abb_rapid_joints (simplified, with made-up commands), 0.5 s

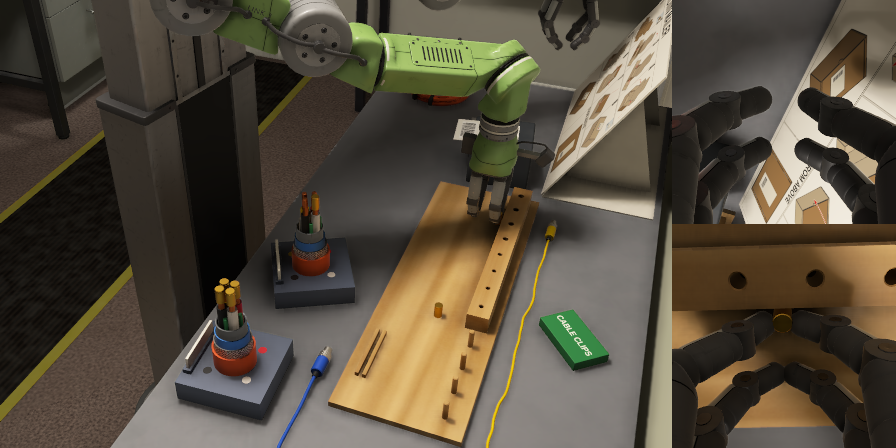R joints -47 11 41 28 29 -95 153, 406 155 842, 0 0 -100, 22 -98 0, 7, tips 19 -12 147, 18 11 147, -18 6 146, -18 -7 146. L joints 54 38 -28 103 117 151 -82, 354 574 978, 0 0 -100, 82 58 0, 15, tips 18 16 147, 18 -15 147, -18 -15 147, -18 15 147. Torso joints 845. Base. Camera 794 -866 1626, -45 66 -61, 83 56 0
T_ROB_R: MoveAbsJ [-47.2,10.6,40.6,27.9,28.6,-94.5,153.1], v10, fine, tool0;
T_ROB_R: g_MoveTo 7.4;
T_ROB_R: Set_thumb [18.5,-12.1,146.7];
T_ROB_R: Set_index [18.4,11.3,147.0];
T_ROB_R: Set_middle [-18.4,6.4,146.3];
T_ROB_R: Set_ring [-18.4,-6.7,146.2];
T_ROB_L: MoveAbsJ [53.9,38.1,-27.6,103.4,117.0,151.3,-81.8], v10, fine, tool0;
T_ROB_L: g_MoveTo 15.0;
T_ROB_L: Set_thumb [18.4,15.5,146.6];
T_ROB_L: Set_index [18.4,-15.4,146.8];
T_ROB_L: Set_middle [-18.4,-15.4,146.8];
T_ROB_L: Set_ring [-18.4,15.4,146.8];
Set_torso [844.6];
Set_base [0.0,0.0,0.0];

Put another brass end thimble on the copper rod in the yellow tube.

T_ROB_R: MoveAbsJ [-47.4,9.0,41.3,32.0,30.5,-98.9,155.2], v40, fine, tool0;
T_ROB_R: g_MoveTo 0.0;
T_ROB_R: Set_thumb [18.6,-7.5,145.0];
T_ROB_R: Set_index [18.4,4.7,144.7];
T_ROB_R: Set_middle [-18.4,3.1,144.9];
T_ROB_R: Set_ring [-18.4,-3.4,144.8];
T_ROB_L: MoveAbsJ [53.9,38.1,-27.6,103.2,117.5,150.7,-81.2], v10, fine, tool0;
T_ROB_L: g_MoveTo 15.2;
T_ROB_L: Set_thumb [18.4,16.2,145.9];
T_ROB_L: Set_index [18.4,-15.7,146.9];
T_ROB_L: Set_middle [-18.4,-15.7,146.9];
T_ROB_L: Set_ring [-18.4,15.7,146.9];
Set_torso [846.1];
Set_base [-0.1,-0.1,0.0];
